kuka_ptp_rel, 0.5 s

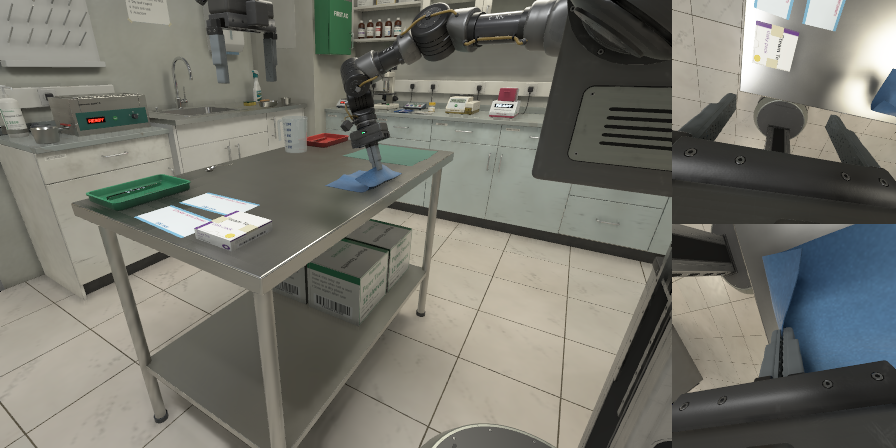R joints 96 18 -141 50 -71 54 30, 571 -334 918, -39 14 -91, 92 0 -39, 2. L joints 124 -2 -129 59 -75 49 145, 624 111 1179, 0 0 -100, 0 -100 0, 110. Torso joints 775. Camera 111 616 1191, 49 -77 -40, -84 -54 0

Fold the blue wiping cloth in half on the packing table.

R: PTP_REL {A1 -0.07, A2 -0.28, A3 -0.26, A4 -0.32, A5 0.04, A6 0.31, A7 -0.02}
R: GRIP(0.4)
L: PTP_REL {A1 -0.09, A2 0.02, A3 -0.19, A4 -0.19, A5 0.06, A6 0.13, A7 -0.19}
